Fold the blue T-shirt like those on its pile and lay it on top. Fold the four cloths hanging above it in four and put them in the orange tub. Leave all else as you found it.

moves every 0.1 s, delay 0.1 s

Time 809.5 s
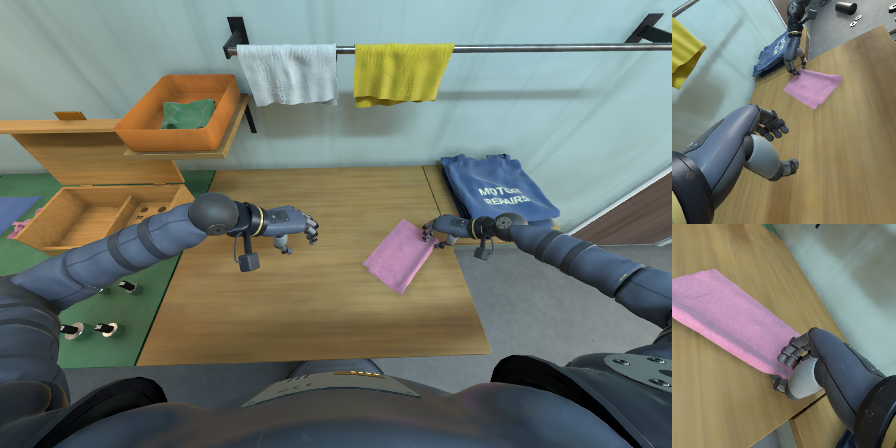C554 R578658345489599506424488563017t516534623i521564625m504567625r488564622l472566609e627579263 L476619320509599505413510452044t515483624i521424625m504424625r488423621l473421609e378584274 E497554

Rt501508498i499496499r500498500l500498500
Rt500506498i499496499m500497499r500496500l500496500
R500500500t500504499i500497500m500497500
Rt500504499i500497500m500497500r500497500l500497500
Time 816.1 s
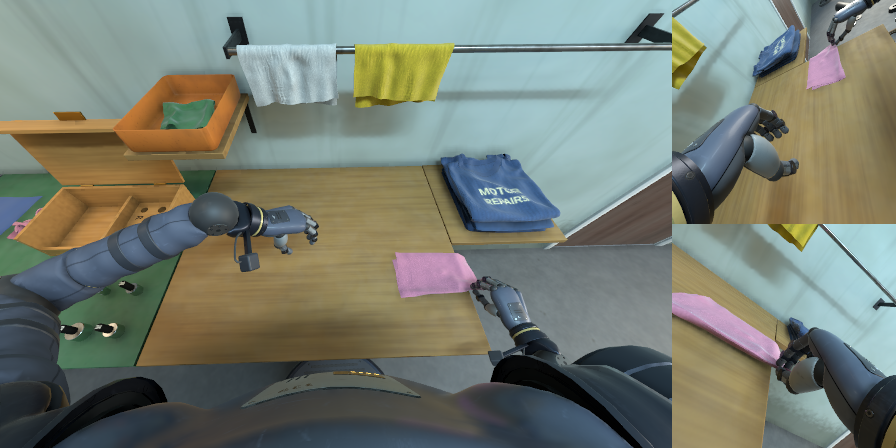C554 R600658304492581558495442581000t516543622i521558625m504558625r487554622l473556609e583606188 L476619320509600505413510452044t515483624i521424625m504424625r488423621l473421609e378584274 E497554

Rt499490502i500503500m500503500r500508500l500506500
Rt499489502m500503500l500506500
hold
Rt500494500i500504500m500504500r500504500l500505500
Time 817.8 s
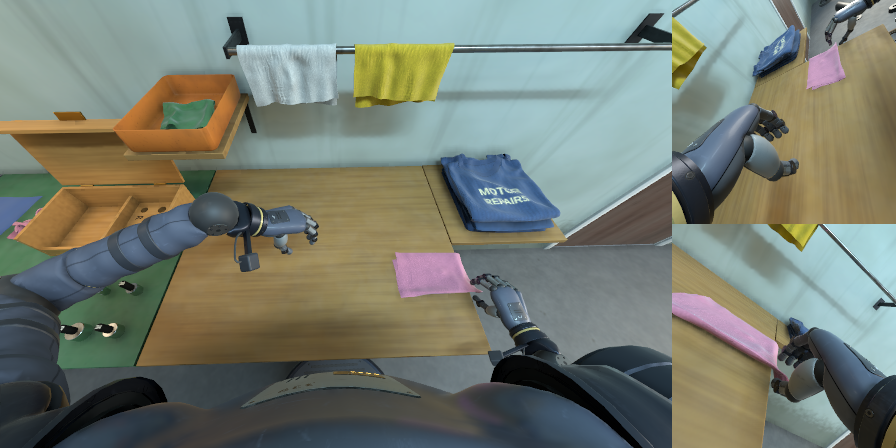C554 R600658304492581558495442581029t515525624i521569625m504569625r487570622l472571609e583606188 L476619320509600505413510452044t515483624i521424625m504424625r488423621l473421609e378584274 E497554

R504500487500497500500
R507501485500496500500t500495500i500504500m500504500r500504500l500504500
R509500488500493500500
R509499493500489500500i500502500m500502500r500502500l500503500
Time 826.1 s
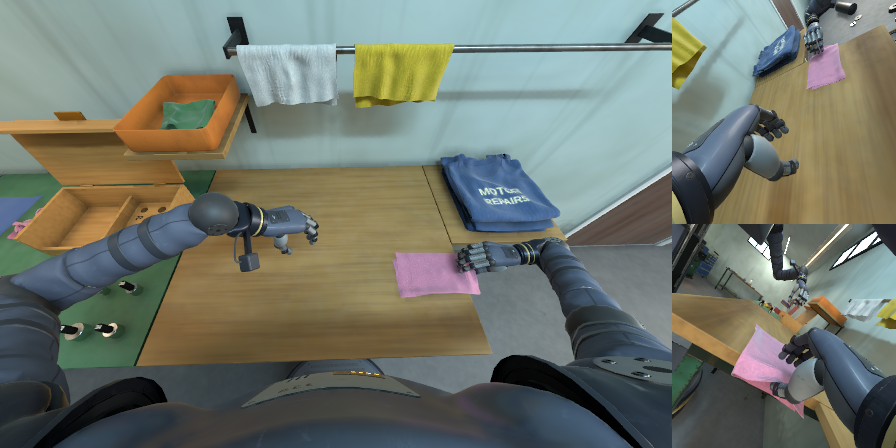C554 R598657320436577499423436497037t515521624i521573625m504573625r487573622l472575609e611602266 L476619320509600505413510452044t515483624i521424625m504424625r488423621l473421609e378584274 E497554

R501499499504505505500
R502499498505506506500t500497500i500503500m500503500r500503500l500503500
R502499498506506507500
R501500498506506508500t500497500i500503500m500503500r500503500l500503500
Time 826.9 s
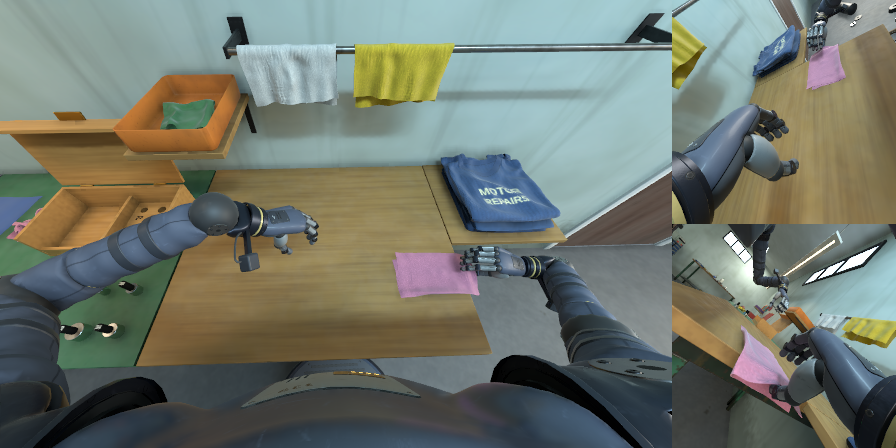C554 R598656319424562522436423498048t515515624i521579625m504579625r487579622l472581609e609605263 L476619320509600505413510452044t515483624i521424625m504424625r488423621l473421609e378584274 E497554

R501499499503504505500
R500500500502502503500
hold
R500500500501500500500
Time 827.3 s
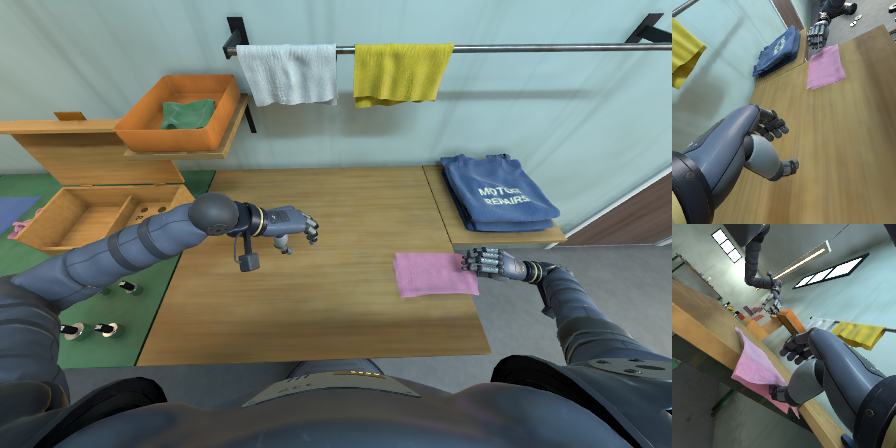C554 R598656319422557527440420498049t515515624i521579625m504579625r487579622l472582609e608606263 L476619320509600505413510452044t515483624i521424625m504424625r488423621l473421609e378584274 E497554

hold
hold
R502500501500500499500t500499500i500501500m500501500r500501500l500501500
R504500502500500497500t500496500i500504500m500503500r500504500l500504500
R506501504500500495500
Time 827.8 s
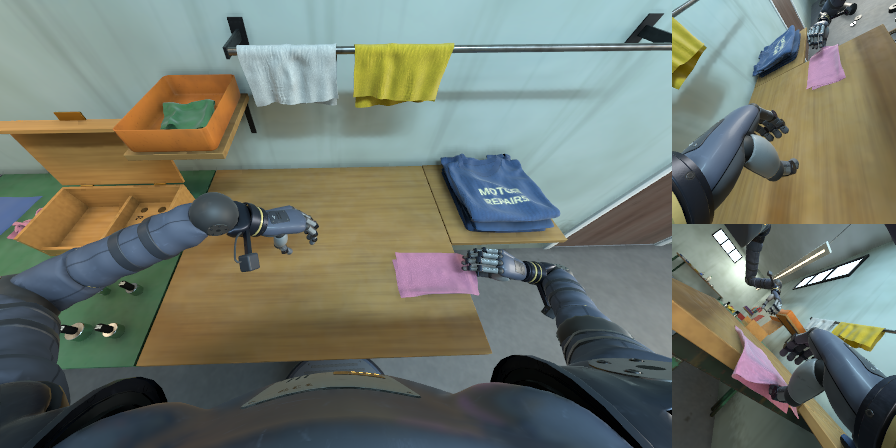C554 R599656319423557527440420497050t515515624i521579625m504579625r487580622l472582609e608606263 L476619320509600505413510452044t515483624i521424625m504424625r488423621l473421609e378584274 E497554

R507502504500500494500t500496500i500503500m500503500r500503500
R506504503500500494500t500496500i500503500m500504500r500503500l501502500
R504506501500500494500i500503500r500503500l501503500
R502508500500500496500t501496500i500504500m500504500r500504500l500504500
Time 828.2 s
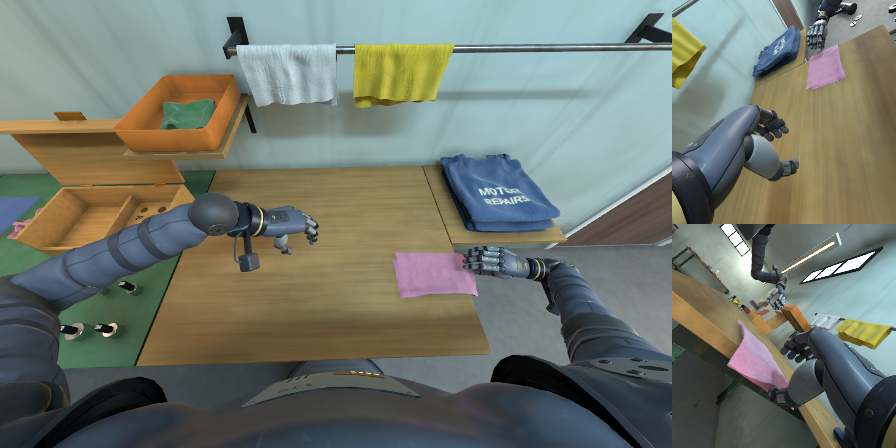C554 R602657321427563527434425497058t514510624i521583625m504583625r487584622l472586609e610604264 L476619320509600505413510452044t515483624i521424625m504424625r488423621l473421609e378584274 E497554

R501509499500500498500i500503500r500503500
R498509500t500497500i500503500m500503500r500503500l500502500
R496509500i500503500m500503500r500503500l500501499
R493508500t500498500i500502500
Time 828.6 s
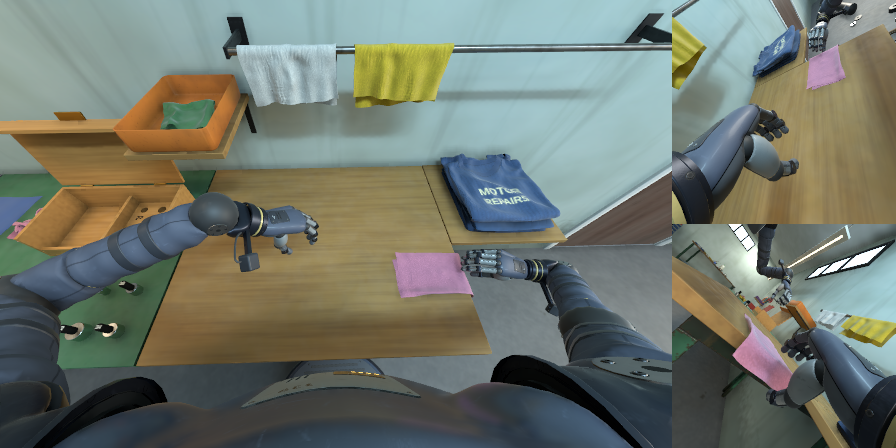C554 R602661321430566527431428497066t515506624i521587625m504587625r487588622l472590609e609604267 L476619320509600505413510452044t515483624i521424625m504424625r488423621l473421609e378584274 E497554

R491507499t500499500m501500500r500500499
R491504499500500502500
R491501500500500504500t500501500i500499500m500499500r500499500l500503499
R490500500500500505500
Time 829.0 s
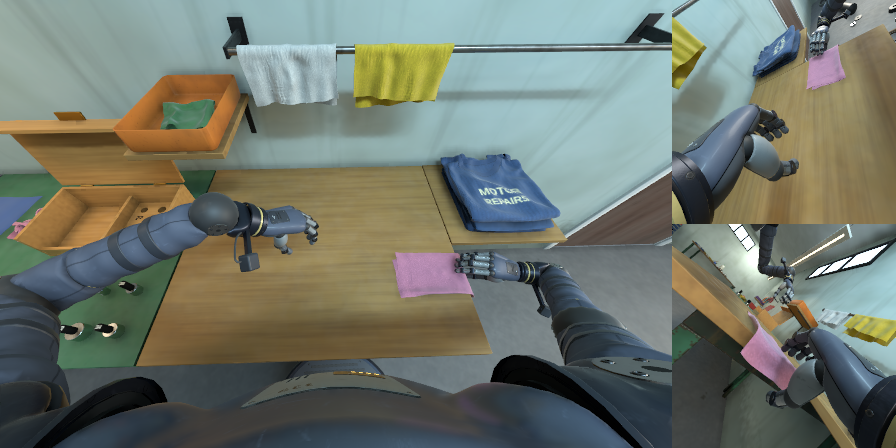C554 R599664321429565527432427497069t515505624i521589625m504589625r487589621l473588610e607605267 L476619320509600505413510452044t515483624i521424625m504424625r488423621l473421609e378584274 E497554

R489501500500500504500t500502500l499502499
R490501499500500503500t500501500i500499500m500499500r500499500
R492499499500500503500
R494499499
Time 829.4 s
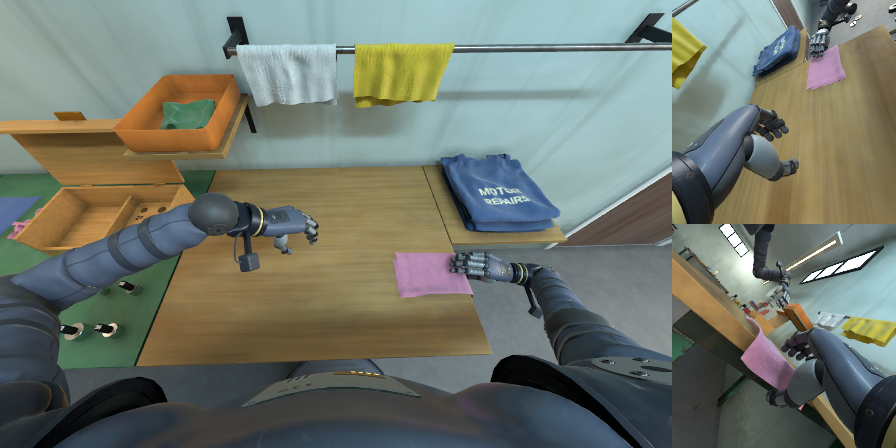C554 R594664321425561527436423497067t515506624i521588625m504588625r487589622l473587610e605607266 L476619320509600505413510452044t515483624i521424625m504424625r488423621l473421609e378584274 E497554

R496500500500500501500
R498500500500500501500
hold
hold
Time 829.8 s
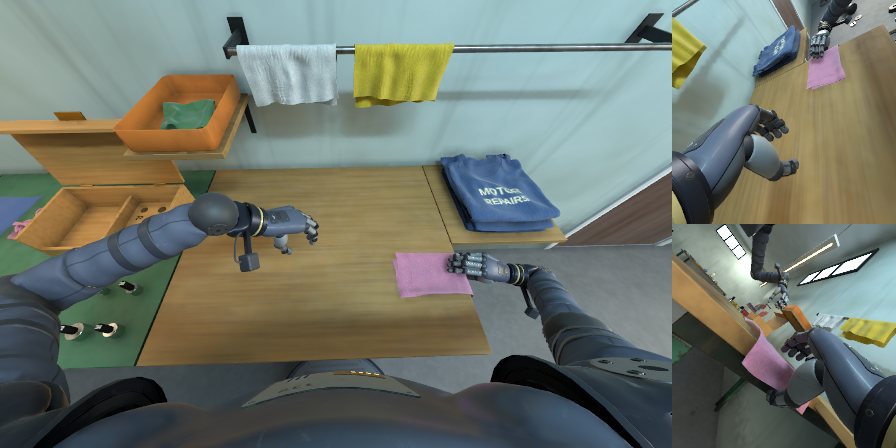C554 R592664320424559527438422497067t515506624i521588625m504588625r487588622l473586610e605608265 L476619320509600505413510452044t515483624i521424625m504424625r488423621l473421609e378584274 E497554

R499501500500500501500
R498501500500500502500
R496500500
R495499500500500501500t500502500i500499500r500497500l500500499
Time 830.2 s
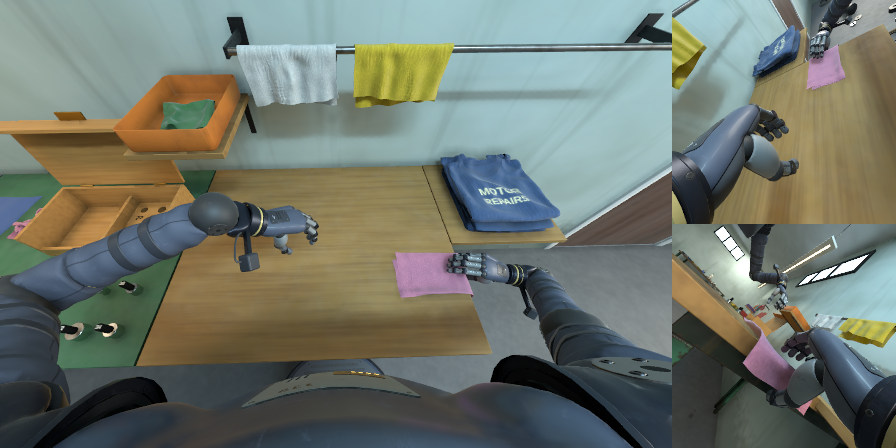C554 R592664321423558527439421497067t515506624i521588625m504588625r487588622l473586610e604608267 L476619320509600505413510452044t515483624i521424625m504424625r488423621l473421609e378584274 E497554

R498496499500500501500t500501500m500499500r500499500l500502499
R501494500t500501500m500500501r500498500l499502499
R504495500t500505500i500497500m500498500r500495500l499499499
R505496500t500502500m500497500r500498500l499503499
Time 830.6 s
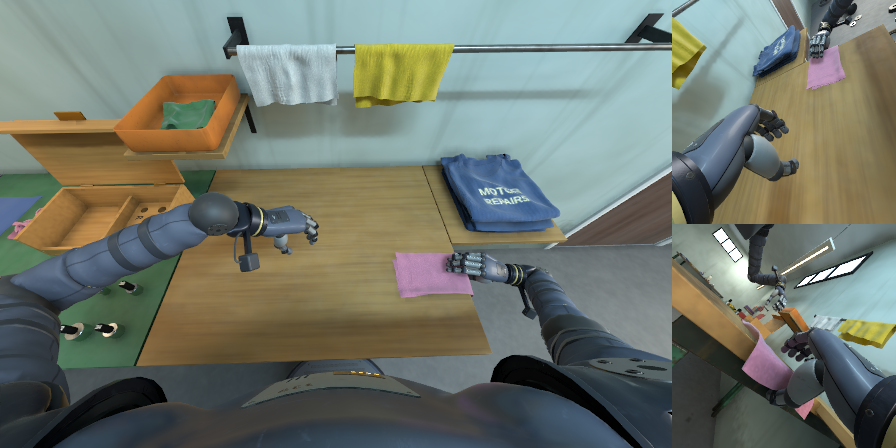C554 R591663321422557527440420497065t515507624i521587625m504587625r487586622l474584611e604609264 L476619320509600505413510452044t515483624i521424625m504424625r488423621l473421609e378584274 E497554

R505497501t500506500i500497500m500498499r500496500l499500498
R506497501500500499500t500502500i500497500m500497500r500499500l499506498
R506497500500500498500t500504500m500499500r500496500l499498498
R505496500500500498500t500509500i500495500m500497500r500496500l500497499
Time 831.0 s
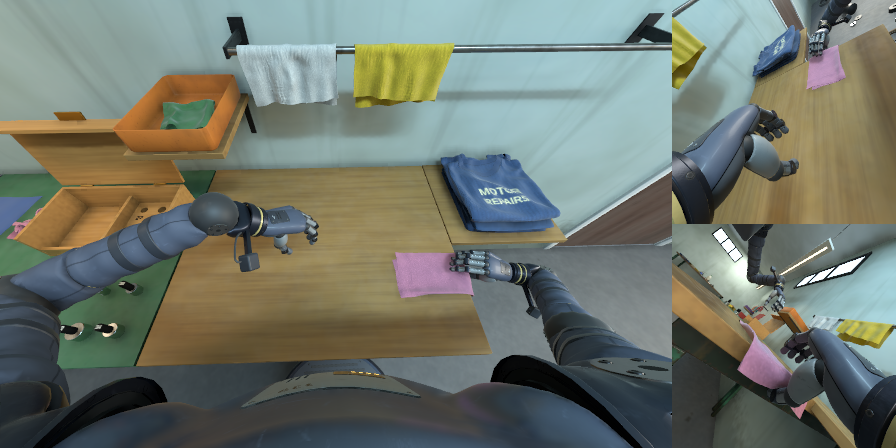C554 R593661321423557527440420498058t515511624i521583625m504585625r487582622l473583610e605608265 L476619320509600505413510452044t515483624i521424625m504424625r488423621l473421609e378584274 E497554

R505495500500500498500t501515499i500492500m500496500r500496500l500495500
R505495500m500495500r500497500l500497500
R503494500500500498500t500498500i500499500m500499500r500499500l500499500
R502494500i500501500m500497500r500499500l500499500
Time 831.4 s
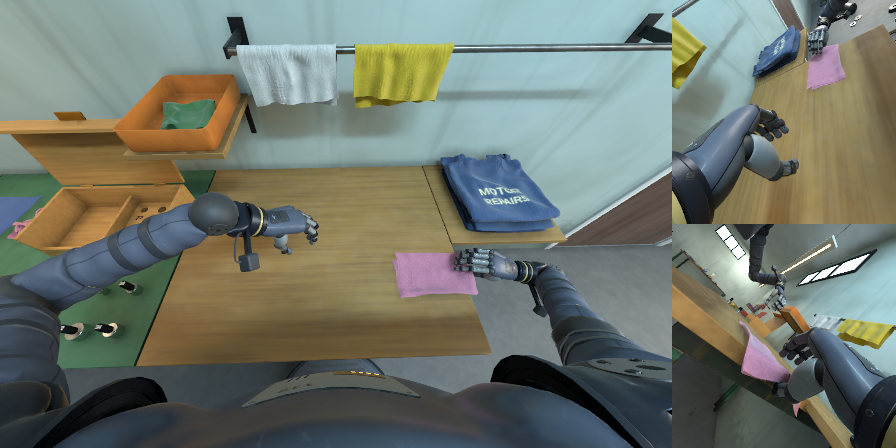C554 R596659321424559527438422498039t516524624i521576625m504580625r487578622l472580609e607607263 L476619320509600505413510452044t515483624i521424625m504424625r488423621l473421609e378584274 E497554

R502494499500500498500t499493501i500501500m500497500e502502490
R501495500500500498500t499498500i500499500m500496500r500498500l500499500
R500497500500500498500t500503500i500498500m500501500r500495500l500496500
R501497500t500509499i500496500m500500499l500495500
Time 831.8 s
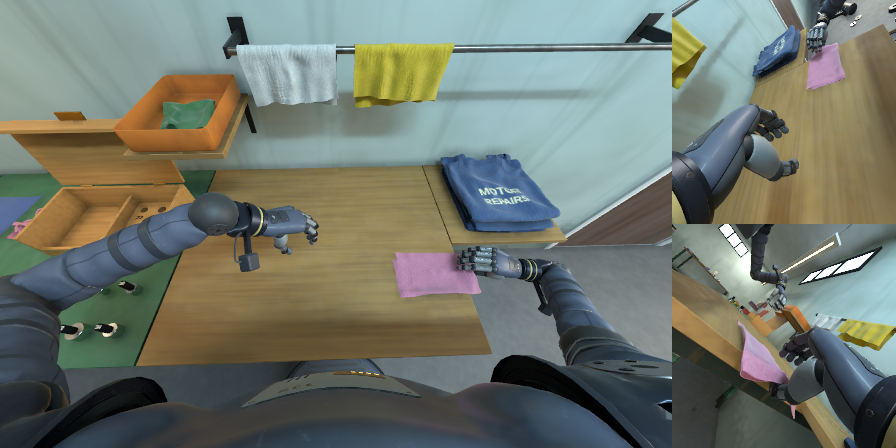C554 R596657321426562527435424498044t515517624i521576625m504577625r487577622l472579609e609607259 L476619320509600505413510452044t515483624i521424625m504424625r488423621l473421609e378584274 E497554

Rt500502500i500499500m500499500r500496500l500495500
Rt500498500r500503500l500502500
hold
R499500500i500501500
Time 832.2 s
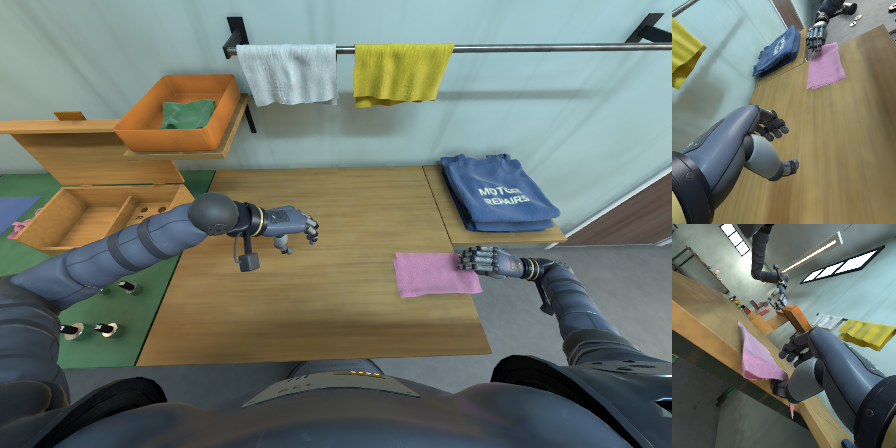C554 R597656321427563527435424497039t515521624i521574625m504576625r487573622l472574609e609607258 L476619320509600505413510452044t515483624i521424625m504424625r488423621l473421609e378584274 E497554

Rr500501500
Rt500501500i500499500r500497500l500498500
R500499500t500501500i500499500m500499500r500499500l500499500
R501498501499498499500t500502500i500497500m500497500r500497500l500498500
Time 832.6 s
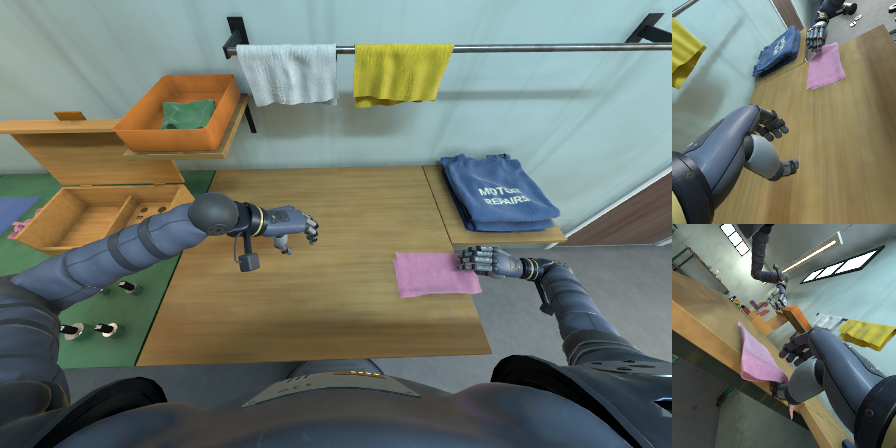C554 R596656321427562527435424497041t515519624i521575625m504576625r487575622l472576609e609607258 L476619320509600505413510452044t515483624i521424625m504424625r488423621l473421609e378584274 E497554

R501497502497497499500t500504500i500498500m500499500r500496500l500496500
R500496502497497500500t500503500i500497500m500497500r500497500l500497500
R500496502497496500500i500499500m500499500r500496500l500495500
R500497502496496500500t500507499i500496500m500497500r500496500l500496500
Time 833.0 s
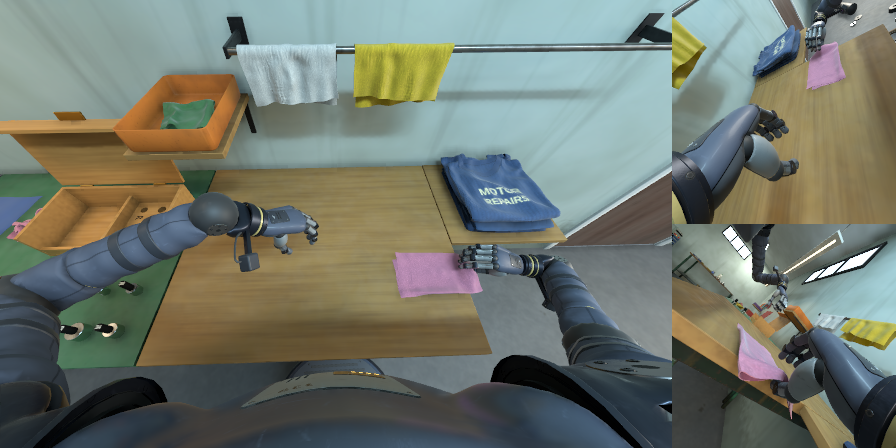C554 R597655321426564522434425497035t515522624i521572625m504573625r487571622l472573609e609606260 L476619320509600505413510452044t515483624i521424625m504424625r488423621l473421609e378584274 E497554

R500498502496496499500t499500500i500499500m500499500r500498500l500498500
R499498502497496499500t500504500i500497500m500499500r500497500l500498500
R499498502497496499500t500500501i500497500m500497500r500499500l500499500
R498498502497497500500t500502500i500498500m500499500r500497500l500497500
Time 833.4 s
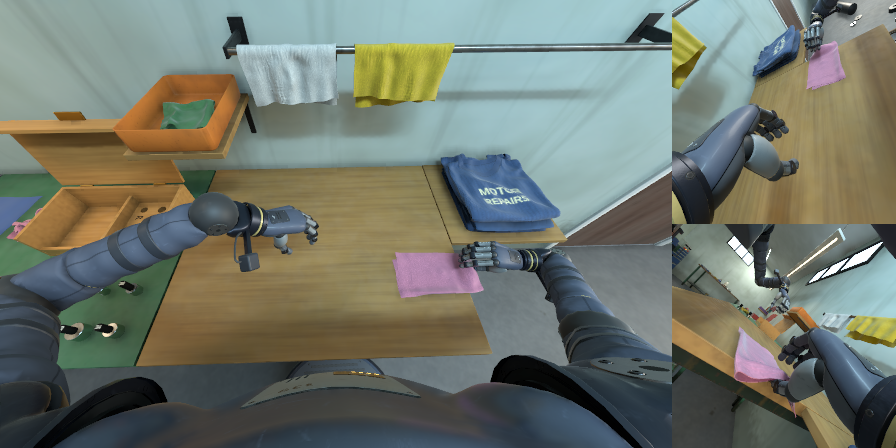C554 R596654322426565514434425497029t515526624i521569625m504571625r488567622l472570609e609604265 L476619320509600505413510452044t515483624i521424625m504424625r488423621l473421609e378584274 E497554

R498499501498498500500t500507498i500496499m500497499r500497500l500497500
Rt500501500i500499500m500501500r500499500l500499500
R500500500499499500500t500506499i500497499m500499500r500498500l501498500
Rt501510498i500495499m500498500
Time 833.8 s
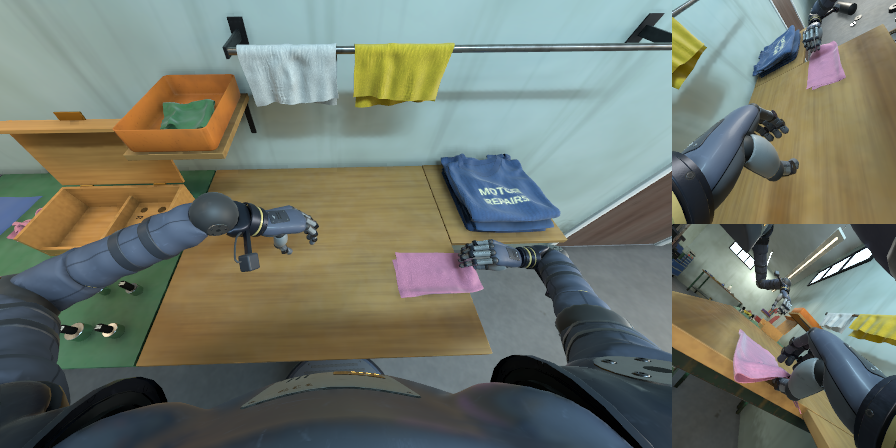C554 R596654322425566510434425498023t515529624i521566625m504570625r488565622l472567609e608604268 L476619320509600505413510452044t515483624i521424625m504424625r488423621l473421609e378584274 E497554

Rt500499500i500501500m500501500r500499500l500499500
Rt500502500i500498500m500499500r500499500l500499500
Rt499492502i500503501m500498501r500503500l500503500
Ri500502501
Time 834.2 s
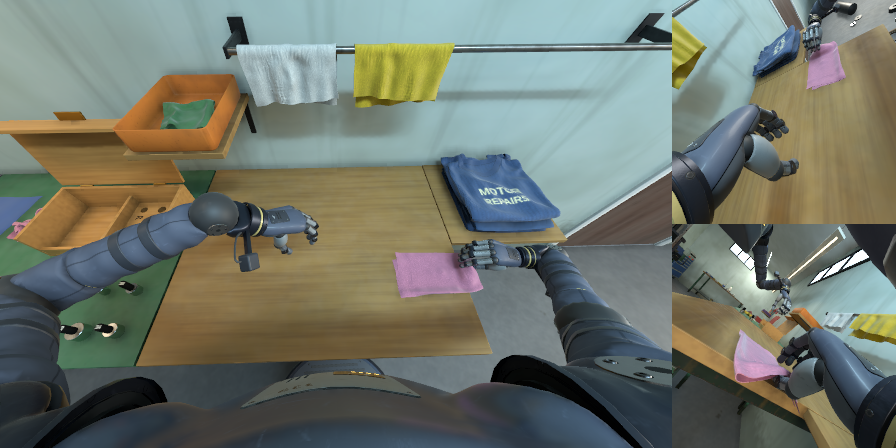C554 R596654322425566509434425498018t515533623i521564625m504569625r488563622l472566609e608603268 L476619320509600505413510452044t515483624i521424625m504424625r488423621l473421609e378584274 E497554

hold
hold
hold
hold
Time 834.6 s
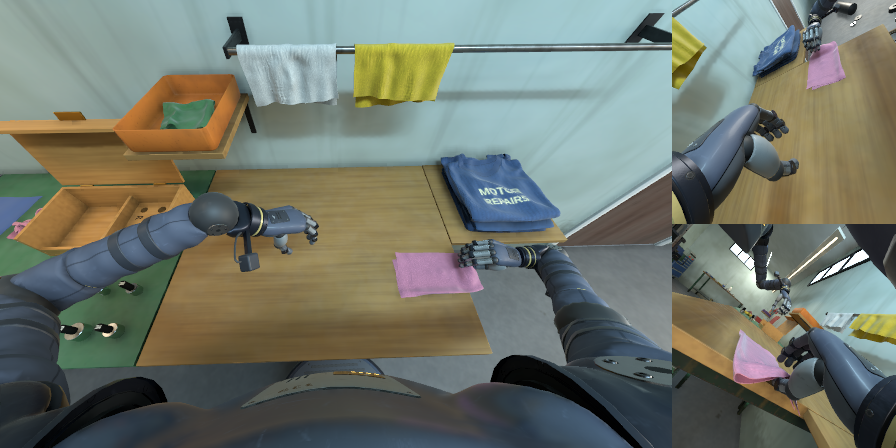C554 R596654322425566509434425498024t515528624i521566626m504566626r488567622l473568609e608603268 L476619320509600505413510452044t515483624i521424625m504424625r488423621l473421609e378584274 E497554

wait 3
R500500502499499498500t500502500i500499500m500499500r500496500l500496500
R500500504498497497500t500501500
R501500504497496497500t501506499i500497499m500498499r500494500l500494500e501490515
R501501504497497498500t500501500i500499500m500499500r500499500l500499500e502489514
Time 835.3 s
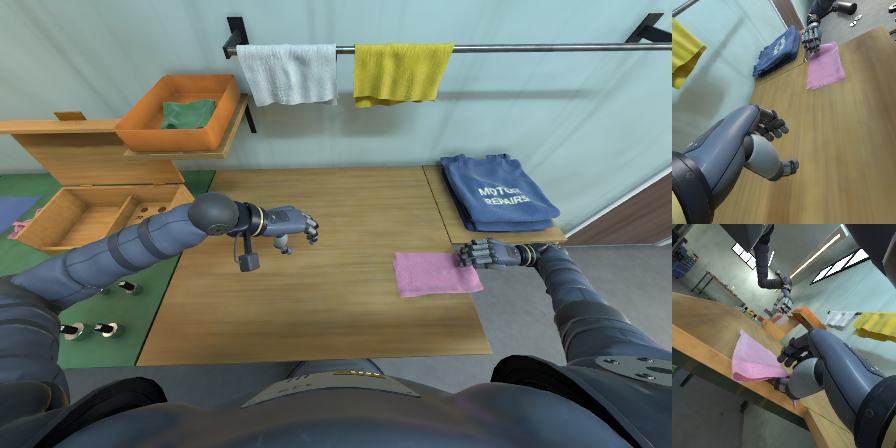C554 R596654323427568507432427497022t515529624i521565626m504566626r488564622l472566609e608603270 L476619320509600505413510452044t515483624i521424625m504424625r488423621l473421609e378584274 E497554

R502500503498499498500t501506498i500497499m500498499r500497500l500497500e501493508
Rt501510497i500495499m500497499e500498503
Rt500498500i500501500m499500500r500502500l500502500
Rt500500501i499500500m500499500r500499500l500499500
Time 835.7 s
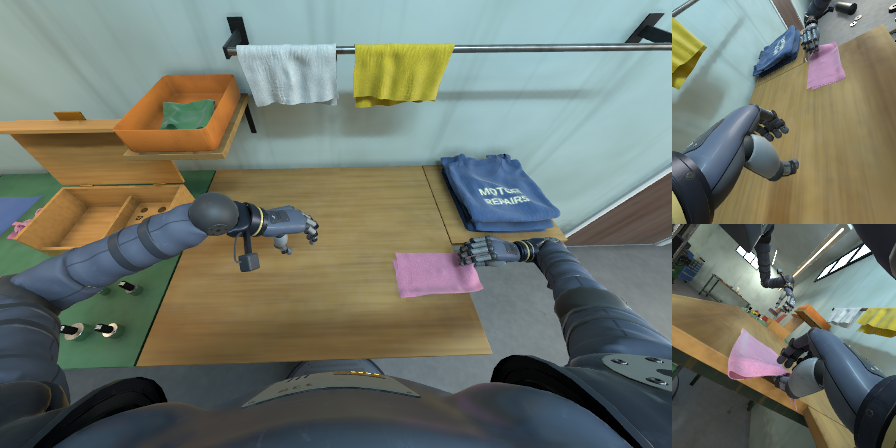C554 R597654324428569503430428498013t516535623i521562625m504563625r487560622l472562609e609600274 L476619320509599505413510452044t515483624i521424625m504424625r488423621l473421609e378584274 E497554

Rt499494502i500502501m500501501r500504500l500504500
Ri500501500r500497500l500497500
R501501499t500504499i500497500m500498500r500497500l500497500
R501502499t500501500i500498500m500498500r500497500l500497500e501497506
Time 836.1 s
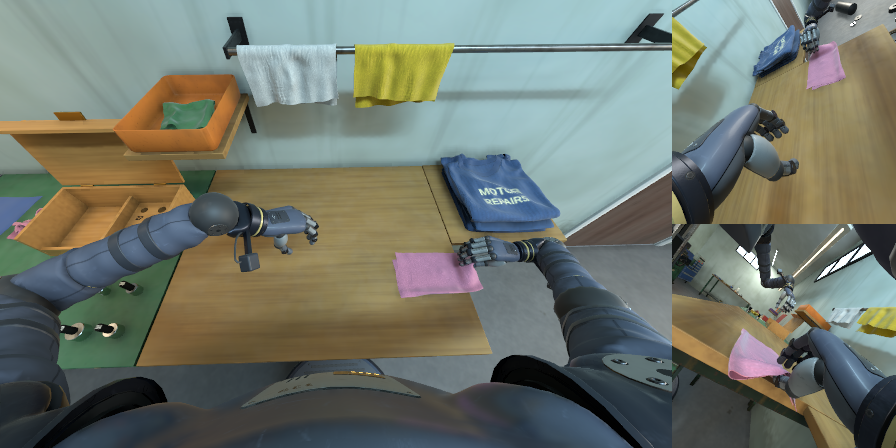C554 R597654324428569503430428498016t515532624i521563625m504564625r487562622l472564609e609600274 L476619320509600505413510452044t515483624i521424625m504424625r488423621l473421609e378584274 E497554

R501502500t500505499r500498500l500499500e501494508
R502501501t500499501i500499500m500498500l500499500e500494508
R502501500t500502501i500496500m500495500e500496508
R502501500t500503499i500498499m500498499r500498500l500498500e499496507
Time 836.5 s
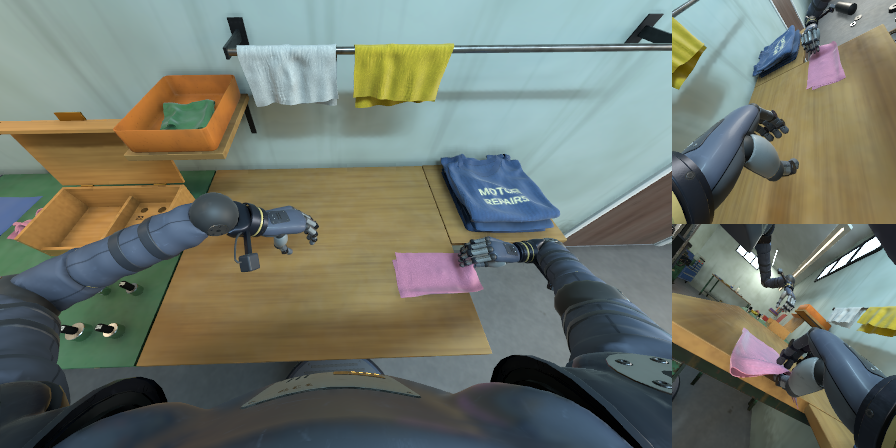C554 R597655324428569503430428498011t515535624i521561625m504561625r487558622l472560609e609598277 L476619320509600505413510452044t515483624i521424625m504424625r488423621l473421609e378584274 E497554

Rt500502500i500499500m500498500r500499500l500499500e500498504
Rt500504499i500499500m500499500r500496500l500496500
Rt501509497i500496499m500497499
Rt501515494i500492497m500496498
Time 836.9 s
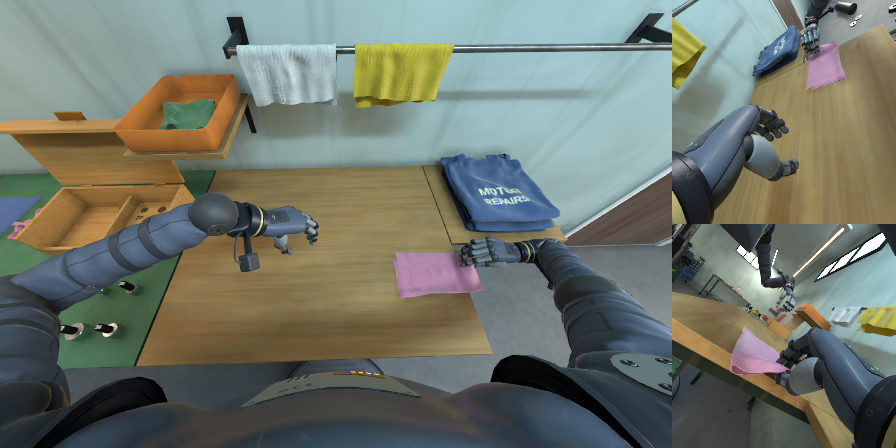C554 R598655324428569503430428498006t515537624i521559625m504558625r487556622l472558609e608597278 L476619320509600505413510452044t515483624i521424625m504424625r488423621l473421609e378584274 E497554

Rt501513495
Rm500497499
hold
hold
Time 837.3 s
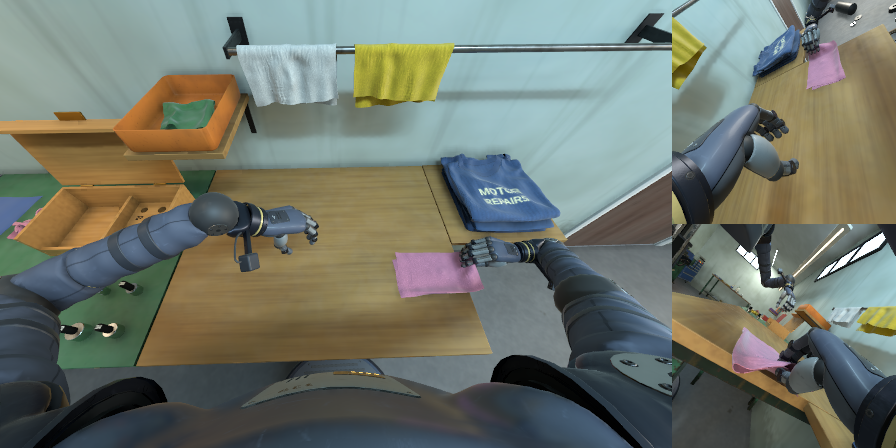C554 R598655324428569503430428498000t516542622i521557624m504556624r487554622l472556609e609597278 L476619320509600505413510452044t515483624i521424625m504424625r488423621l473421609e378584274 E497554

hold
Ri499493498
hold
hold
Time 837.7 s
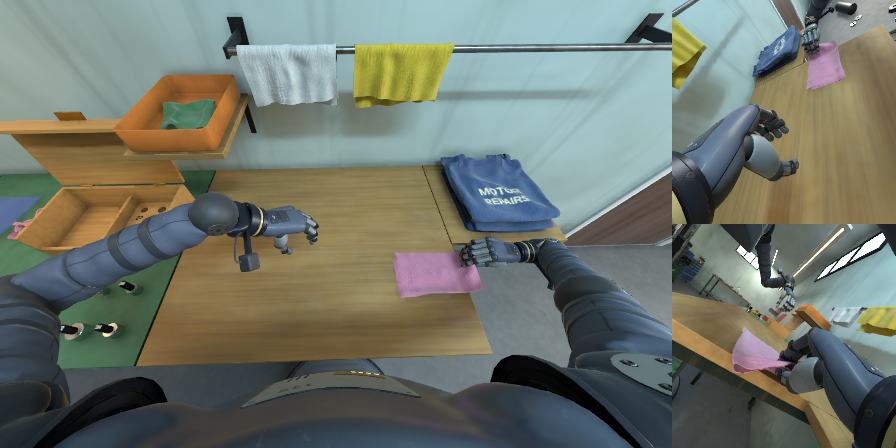C554 R598655324428569503430428498000t516542622i521557624m504556624r487554622l472555609e609597278 L476619320509600505413510452044t515483624i521424625m504424625r488423621l473421609e378584274 E497554

Rr500499500
R500500500500499499500l501499500
R499497500499499497500
R498493500499499494500e523490476
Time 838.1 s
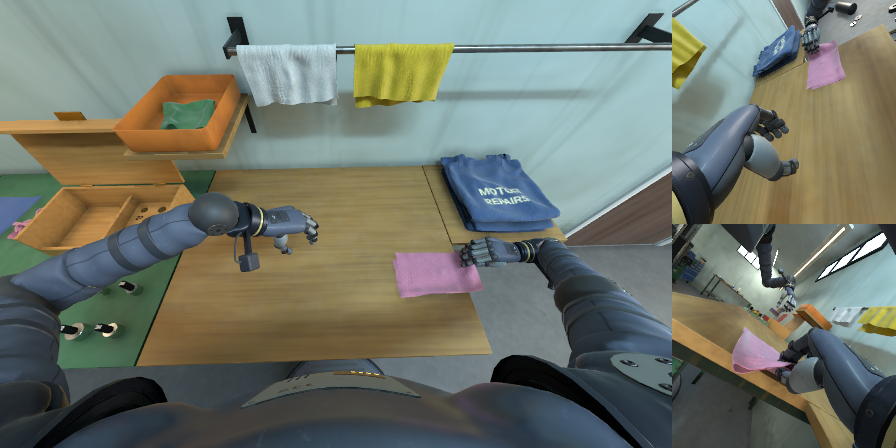C554 R598655324429571502429430497000t515542622i521557625m504556624r487553622l473555609e610596276 L476619320509600505413510452044t515483624i521424625m504424625r488423621l473421609e378584274 E497554

R496488499498498490500
R493485499498498488500
R491484500499499487500
R489485500500500487500
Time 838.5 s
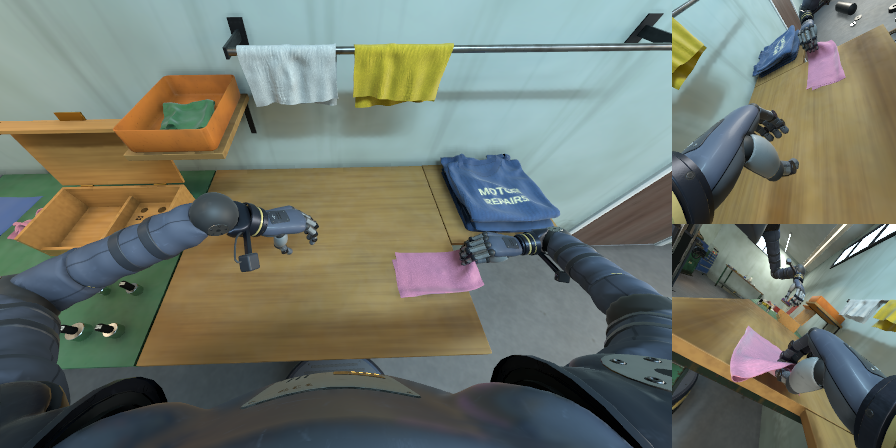C554 R595650324443582498418443497000t515542622i521557625m504556624r487553622l473555609e622588265 L476619320509600505413510452044t515483624i521424625m504424625r488423621l473421609e378584274 E497554

R488485499501500487500
R487485499501500487500
R485485499501500487500
R484486499500500487500
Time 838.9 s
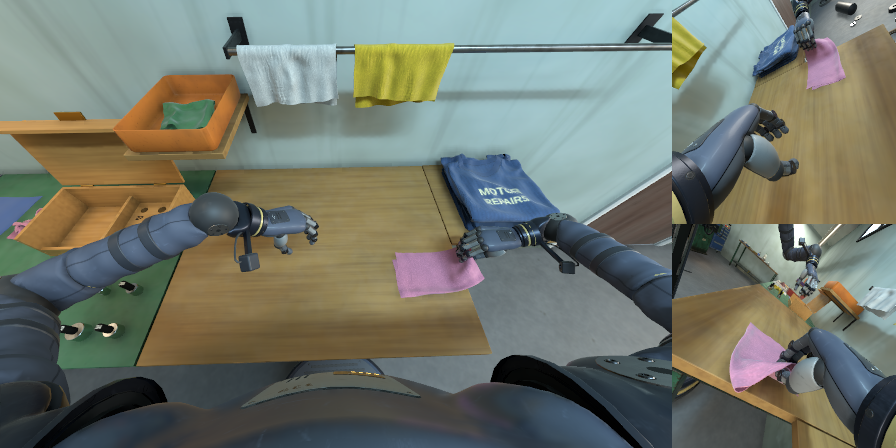C554 R591645324458591499409458497000t515542622i521557625m504556624r487553622l473555609e628580260 L476619320509600505413510452044t515483624i521424625m504424625r488423621l473421609e378584274 E497554

R483488499500500487500
R482489499501500487500
R480490499501500487500
R478490499501500487500
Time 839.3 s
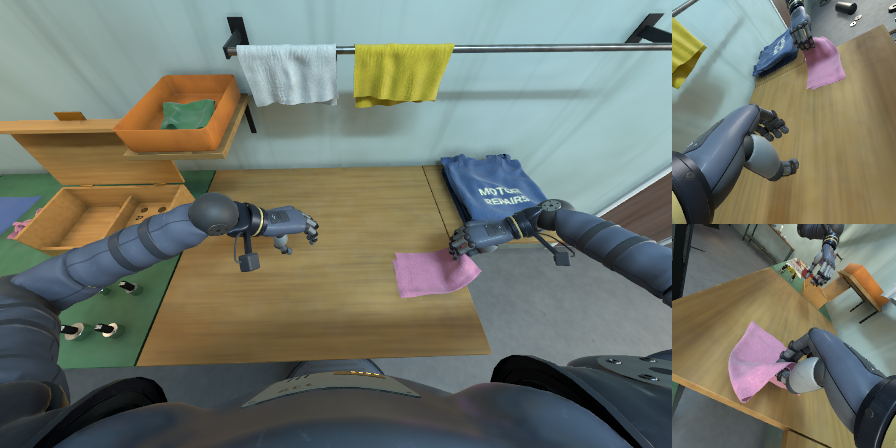C554 R583640323480598499402480496000t515542622i521557625m504556624r487553622l473555609e632570257 L476619320509600505413510452044t515483624i521424625m504424625r488423621l473421609e378584274 E497554

R477492499500500487500
R477494499500500487500
R477497499501500486500
R478499499501500486500
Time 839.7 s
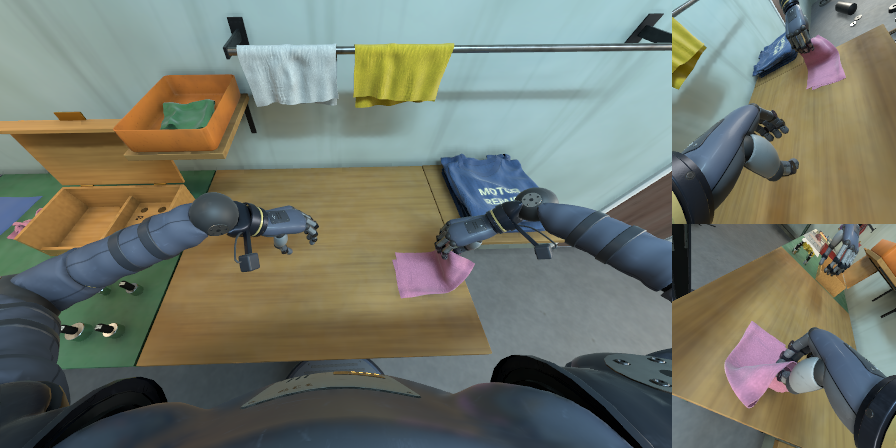C554 R575637323498600500400498496000t515542622i521557625m504556624r487553622l473555609e632569258 L476619320509600505413510452044t515483624i521424625m504424625r488423621l473421609e378584274 E497554

R479501499501500487500
R479503499500500488500
R481504499500500488500
R485504499501500490500
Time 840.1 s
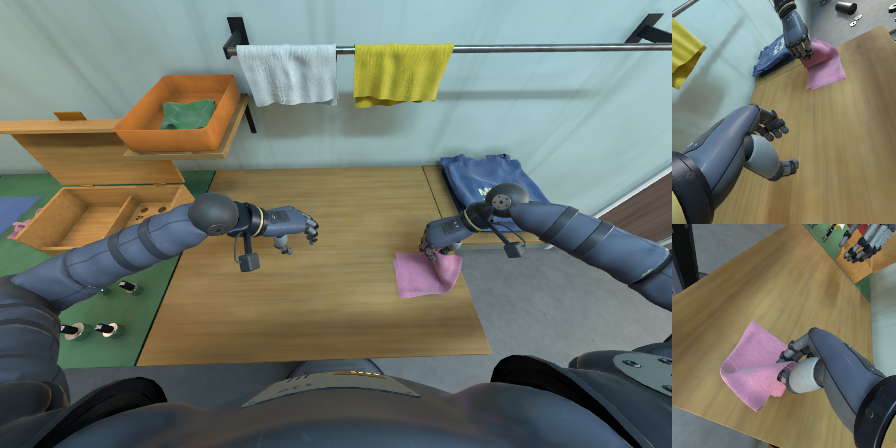C554 R567638323517598501402517496000t515542622i521557625m504556624r487553622l473555609e629573264 L476619320508600505413510452044t515483624i521424625m504424625r488423621l473421609e378584274 E497554

R489504499501500493500
R493502500500500495500
R496501500
hold
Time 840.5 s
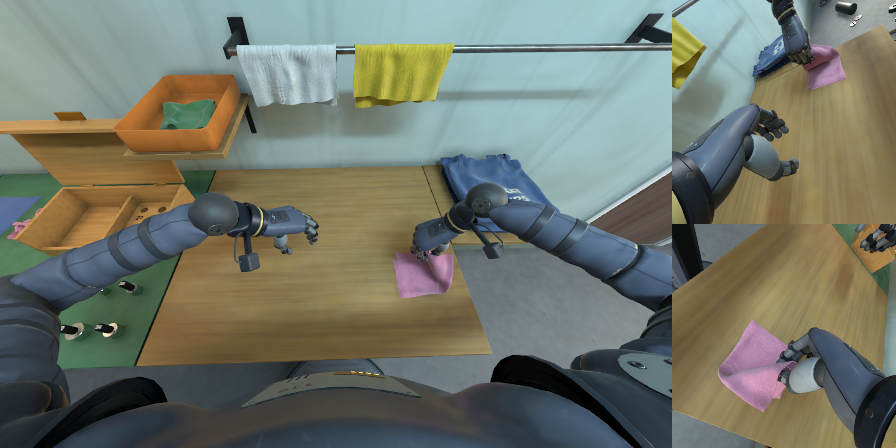C554 R563639323527596501404527496000t515542622i521557625m504556624r487553622l473555609e626577268 L476619320509600505413510452044t515483624i521424625m504424625r488423621l473421609e378584274 E497554

hold
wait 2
R499500500501502499500
R496501500502505498500
R493502499503508497500
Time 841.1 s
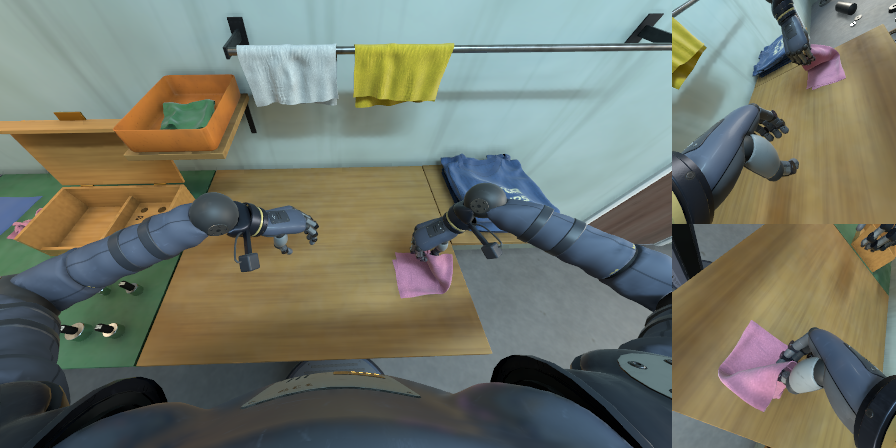C554 R563639323528596502404528499000t515542622i521557625m504556624r487553622l473555609e626577269 L476619320509600505413510452044t515483624i521424625m504424625r488423621l473421609e378584274 E497554

R491503499503510496500
R490505499504511495500
R489507499504511494500
R489507499505511494500
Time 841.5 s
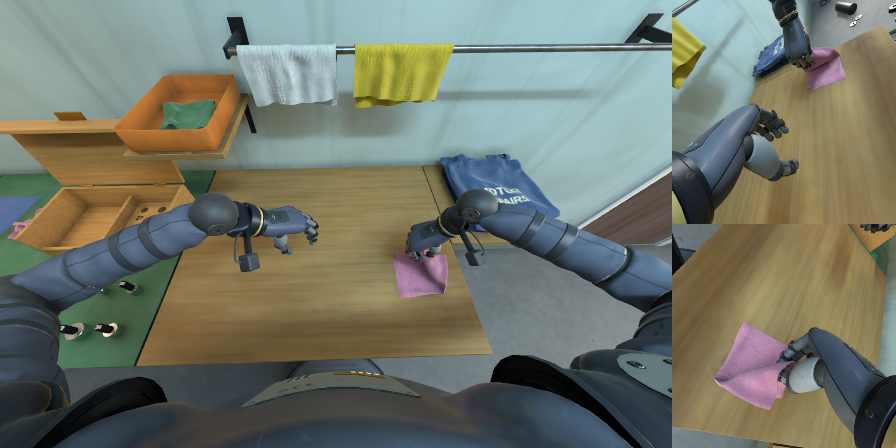C554 R560641323534594502406533512000t515542622i521557625m504556624r487553622l473555609e625579269 L476619320509600505413510452044t515483624i521424625m504424625r488423621l473421609e378584274 E497554

R488508500505510494500
R488510500505509494500
R488512499504509494500
R488512499504508495500
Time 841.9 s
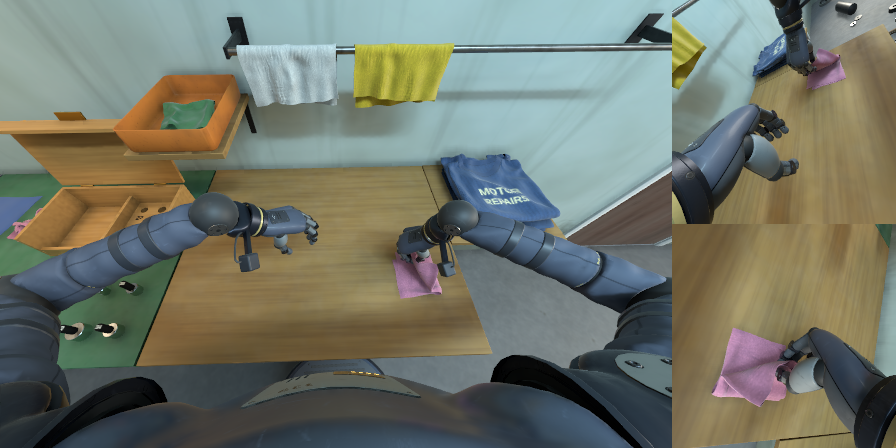C554 R555644322542591502413540529000t515542622i521557625m504556624r487553622l473555609e621584272 L476619320509600505413510452044t515483624i521424625m504424625r488423621l473421609e378584274 E497554

R490510499504506495500
R493507499503504496500
R495505500502503498500e493511500
hold
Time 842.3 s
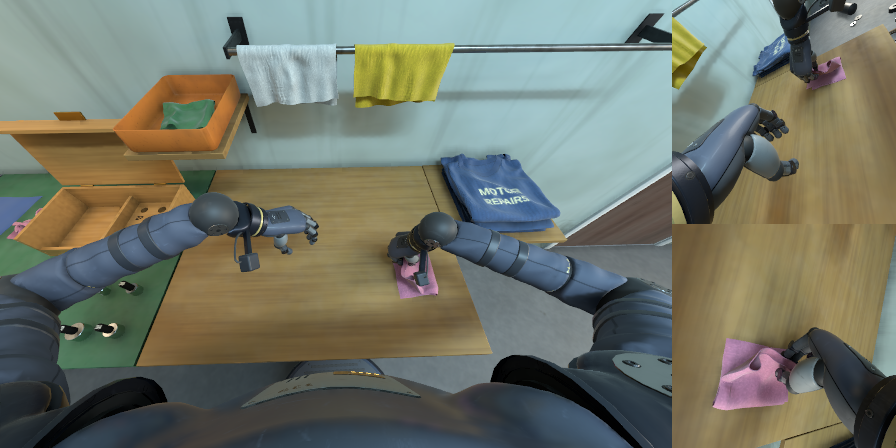C554 R551649322549587502419544539000t515542622i521557625m504556624r487553622l473555609e616590274 L476619320509600505413510452044t515483624i521424625m504424625r488423621l473421609e378584274 E497554

hold
R500500500
hold
hold
hold
